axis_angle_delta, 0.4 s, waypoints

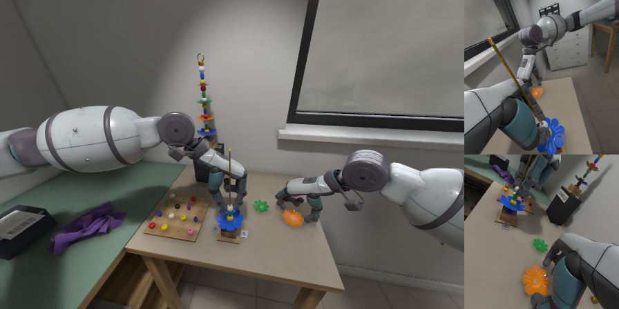R 657 -135 829, 1 0 -100, 49 87 0, 40, tips 22 17 145, 22 100 147, 9 54 93. L 573 74 923, -22 -8 -97, -38 93 1, 5, tips 22 -39 153, 24 -74 155, 9 -56 79. Base. Head 10 30. Camera 263 15 1268, 85 15 -50, 17 -99 0

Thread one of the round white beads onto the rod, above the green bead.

right gripper: 4.1; thumb: -0.1 0.0 0.0; index: 0.0 0.0 0.0; middle: 0.0 0.0 0.1
left position: 0.0 0.0 0.0; rotation: 0.01 -1.00 0.03 0.1; gripper: 1.0; thumb: 0.0 0.4 0.0; index: -0.1 -0.4 0.0; middle: 0.0 0.0 0.0
base: 0.0 0.0 0.0
